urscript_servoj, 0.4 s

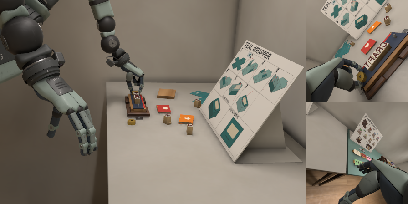R joints 149 65 40 115 69 10 -28, 483 -380 175, 0 0 -100, 94 -34 0, 81, tips 13 -10 103, 18 89 104, 3 90 105, -11 90 102. L joints 146 28 -23 129 -5 25 -22, 421 379 44, -1 0 -100, -96 -27 1, 3, tips 3 -29 104, 26 -51 105, 5 -37 59, -8 -35 52. Torso joints 673. Base. Camera 738 -972 461, -17 93 -31, 98 19 4
servoj([2.6051, 1.1260, 0.6996, 2.0007, 1.2032, 0.1786, -0.4816]) # right
rq_move(0) # right
set_thumb([0.013, -0.010, 0.103]) # right
set_index([0.018, 0.089, 0.104]) # right
set_middle([0.003, 0.090, 0.105]) # right
set_ring([-0.011, 0.090, 0.102]) # right
servoj([2.5526, 0.4895, -0.3993, 2.2452, -0.0879, 0.4397, -0.3886]) # left
rq_move(247) # left
set_thumb([0.003, -0.029, 0.104]) # left
set_index([0.026, -0.051, 0.105]) # left
set_middle([0.005, -0.037, 0.059]) # left
set_ring([-0.008, -0.035, 0.052]) # left
set_torso([0.673])
set_base([0.000, 0.000, 0.0000])

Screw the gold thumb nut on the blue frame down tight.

servoj([2.5522, 0.4902, -0.3992, 2.2448, -0.0889, 0.4399, -0.3899]) # left
rq_move(219) # left
set_thumb([0.004, -0.022, 0.104]) # left
set_index([0.023, -0.057, 0.105]) # left
set_base([0.000, 0.000, -0.0004])
